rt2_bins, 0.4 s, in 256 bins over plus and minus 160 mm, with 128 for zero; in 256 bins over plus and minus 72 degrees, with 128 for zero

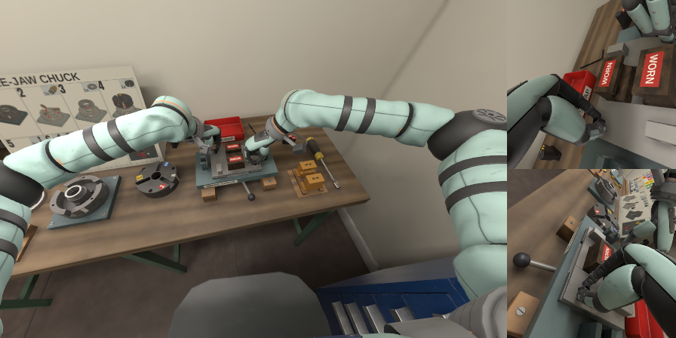R 476 -50 91, -1 -1 -100, 11 99 -1, 0, tips 12 32 104, 13 50 106, 6 37 54. L 533 72 91, 0 1 -100, -86 52 1, 0, tips 12 -30 103, 13 -48 106, 5 -38 53. Base. Camera 157 -8 489, 59 -7 -80, -9 -100 1

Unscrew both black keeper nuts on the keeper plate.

0 128 128 128 128 128 208 254 128 128 128 128 128 128 128 128 128 128 128 128 128 128 208 255 128 128 128 128 128 128 128 128 128 128 128 128
